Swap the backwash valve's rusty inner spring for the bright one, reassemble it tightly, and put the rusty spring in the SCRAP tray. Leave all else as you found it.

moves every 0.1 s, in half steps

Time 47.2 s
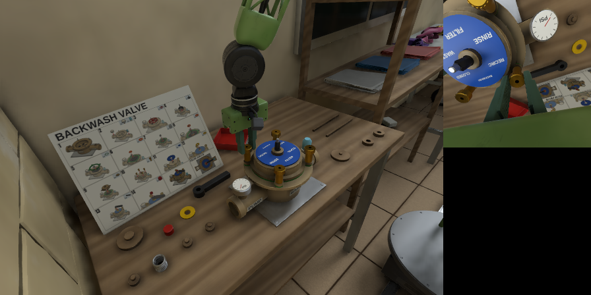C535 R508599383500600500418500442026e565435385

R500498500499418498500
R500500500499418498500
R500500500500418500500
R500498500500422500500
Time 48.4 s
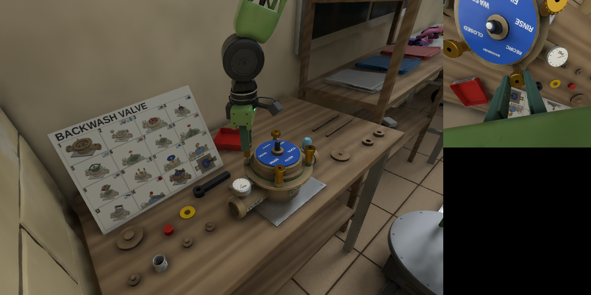C535 R508595384500600500472500404026e567432386

R497488512500560500500
R497490517500570500500
R493498523500572500500
R492502530500572500500
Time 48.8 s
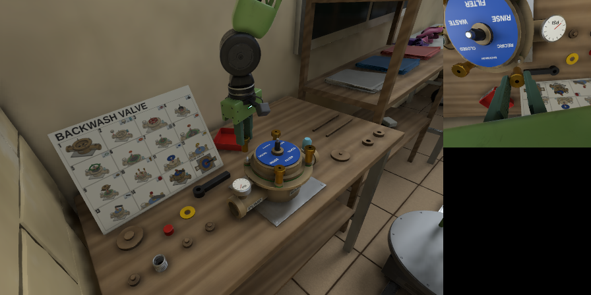C535 R507594388500600500428500431026e567431388

R490510535500572500500
R489516538500574500500
R487520539500574500500
R489524538500572500500
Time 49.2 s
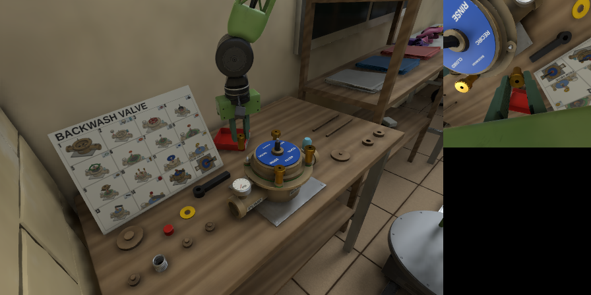C535 R504597396500600500402500479026e565435394

R490528535500572500500
R490532535501574502500
R490534531501574502500
R493536527500572500500
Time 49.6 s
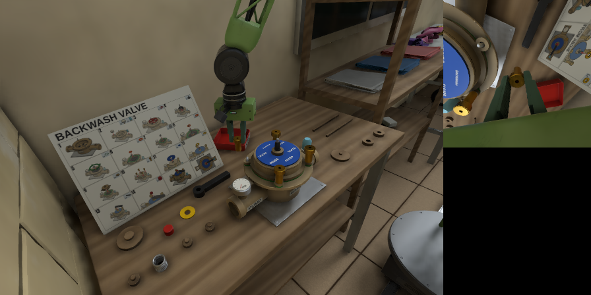C535 R502605404500600500406500534026e562441400

R494540525500572500500
R495542522500574500500
R495542518500574500500
R495544513500572500500
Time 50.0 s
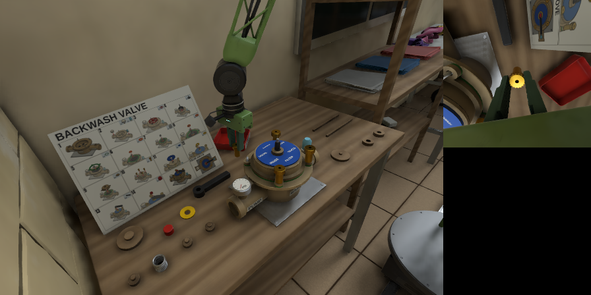C535 R501614408500600500438500579026e558449403

R497540508500572500500
R498538505500572500500
R500532504500564500500
R501526502500552500500
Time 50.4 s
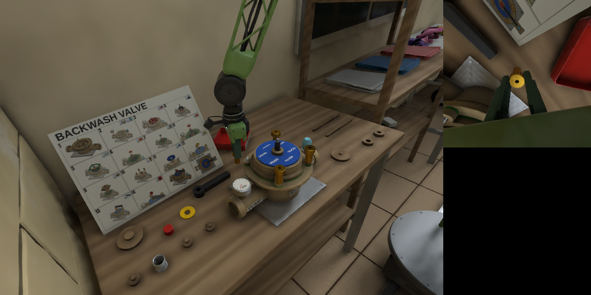C535 R501622409500600500484500599026e555456405

R500524500500530500500
R500524500
R500516500
R500504500500500500510
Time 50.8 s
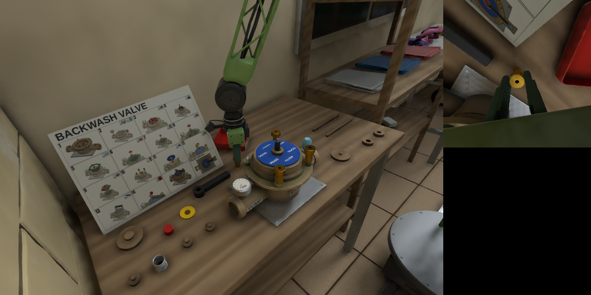C535 R501626409500600500493500600026e554460405

R500502500
hold
hold
hold
hold
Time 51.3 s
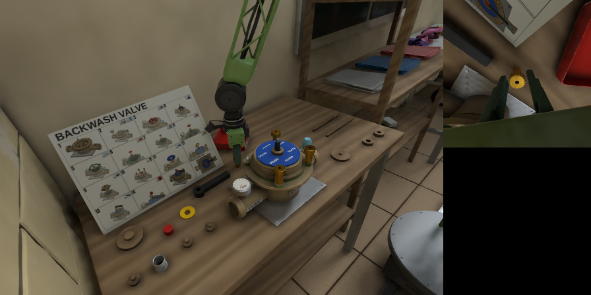C535 R501626409500600500493500600036e554460405

R500482500
R500462500500504500503
R502450499500522500500
R505446497500542500500
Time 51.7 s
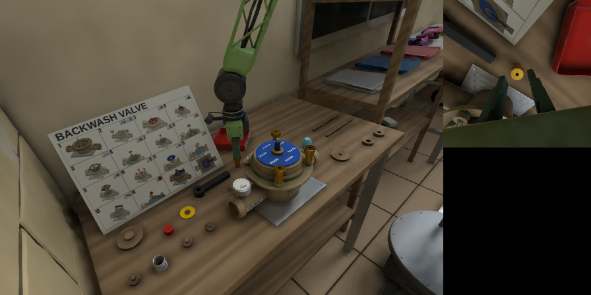C535 R501618409500600500504500600039e556454405

R512442492500560500500
R520436486500570500500
R527438481500572500500
R534444478500574500500
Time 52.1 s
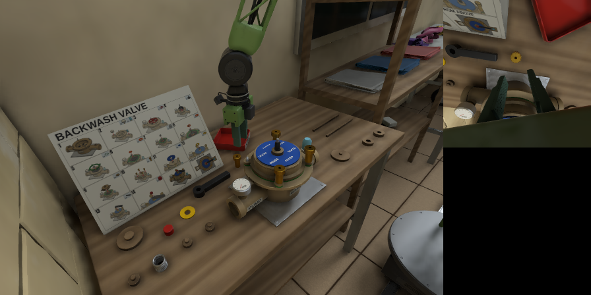C535 R506605406499600500553501585039e562442403

R541450475499574498500
R544454471499574498500
R548460469500574500500
R551466468500574500500
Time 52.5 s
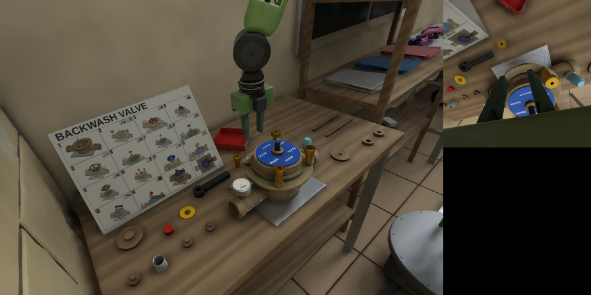C535 R516595400499600500590501543039e568430398

R554470464499574498500
R554474464499574498500
R557480465502574499500
R556484463502574499500
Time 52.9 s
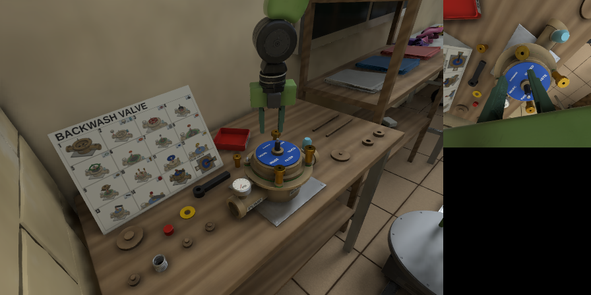C535 R528590392499600501599501488039e574421392

R559488460499574498500
R559492462499574498500
R560498464500574500500
R558506463500574500500
